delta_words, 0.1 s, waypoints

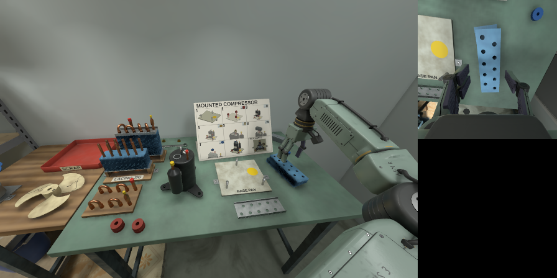R 353 385 470, -1 100 0, 97 1 23, 72. Base. Head 17 33. Camera 492, 0 54 84, 100 0 0

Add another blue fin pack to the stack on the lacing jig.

R right 5 down 14 ccw 2 B500500500 E499500
